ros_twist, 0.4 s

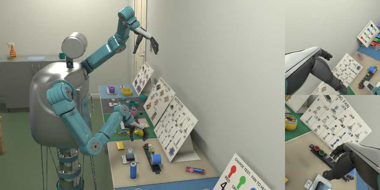R 433 -6 109, 0 -1 -100, 98 20 -1, 54, tips 15 12 125, 24 82 125, 6 82 125. L 465 7 636, 0 0 -100, -100 0 0, 96, tips 15 12 123, 21 -106 124, 4 -106 125. Base. Camera 440 -1494 920, 1 94 -34, 100 0 2

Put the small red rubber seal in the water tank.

right_twist: {linear: {x: 0.104, y: 0.154, z: -0.067}, angular: {x: 0.00, y: 0.00, z: -0.03}}
right_gripper: {position: 0.049}
right_thumb: {thumb_x: 0.000, thumb_y: 0.015, thumb_z: 0.000}
right_index: {index_x: 0.000, index_y: -0.016, index_z: 0.000}
right_middle: {middle_x: 0.000, middle_y: -0.015, middle_z: -0.001}
left_twist: {linear: {x: 0.000, y: 0.000, z: 0.000}, angular: {x: 0.00, y: 0.00, z: 0.00}}
left_gripper: {position: 0.096}
left_thumb: {thumb_x: 0.000, thumb_y: 0.000, thumb_z: 0.000}
left_index: {index_x: 0.000, index_y: 0.000, index_z: 0.000}
left_middle: {middle_x: 0.000, middle_y: 0.000, middle_z: 0.000}
cmd_vel: {linear: {x: 0.000, y: 0.000}, angular: {z: 0.000}}
